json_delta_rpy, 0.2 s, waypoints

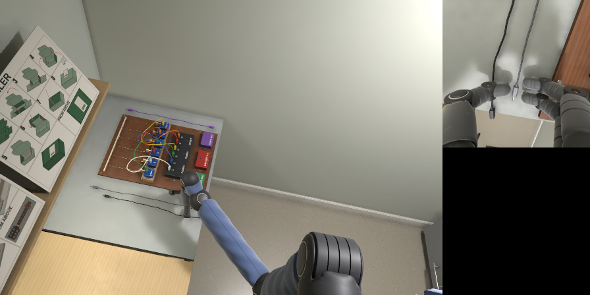R 470 -629 15, 0 0 -100, 14 -99 0, 19, tips 0 -22 159, 15 20 160, -15 20 160. Base. Camera 391 41 1557, -1 -56 -83, -98 -16 12

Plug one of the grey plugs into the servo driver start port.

{"arm": {"position": {"x": -0.7, "y": 0.4, "z": -3.7}, "thumb": {"thumb_x": 0.0, "thumb_y": 0.0, "thumb_z": -0.1}, "index": {"index_x": 0.0, "index_y": 0.0, "index_z": -0.1}, "middle": {"middle_x": 0.0, "middle_y": 0.0, "middle_z": -0.1}}}
